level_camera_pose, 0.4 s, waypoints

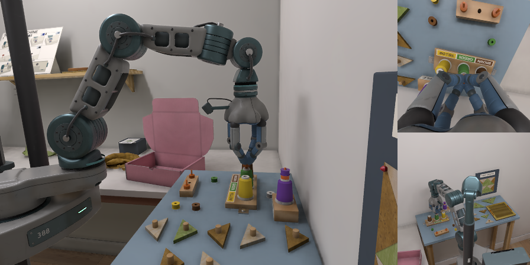R 116 203 657, 1 100 2, 71 -2 70, 0, tips 0 -8 157, 9 0 157, 0 9 157, -9 0 157. Base. Camera 301, -1 20 98, 100 5 0
R529551414501600502571498570000t500500500i500500500m500500500r500500500 B500500500

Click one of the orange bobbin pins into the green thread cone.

R529554414t500517489i472500480m500472480r529500479
